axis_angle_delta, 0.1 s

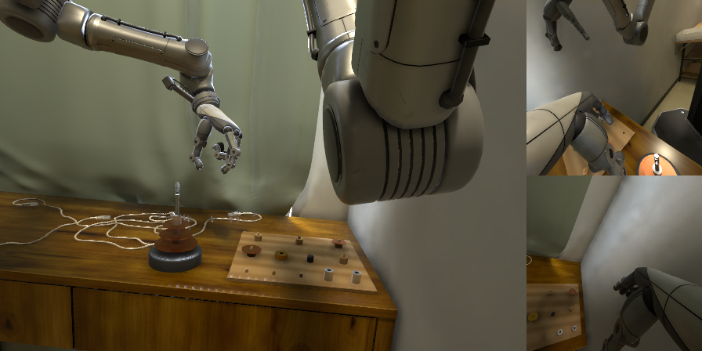R 562 13 370, 0 0 -100, 100 0 0, 104, tips 9 -10 133, 25 112 135, 7 113 135, -11 113 131. L 451 299 203, -28 -9 -96, -25 97 -1, 33, tips 14 -17 125, 16 -85 126, 7 -47 80, -11 -44 71. Camera 26 -244 323, 72 67 -18, 69 -73 7

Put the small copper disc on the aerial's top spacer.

right position: 0.1 0.0 0.0; rotation: 0.95 -0.27 0.15 0.1
left position: 4.2 -2.5 -2.0; rotation: 0.19 -0.97 0.15 3.3; gripper: 3.3; thumb: 0.0 0.0 0.0; middle: 0.0 0.0 0.0; ring: 0.0 0.0 -0.1
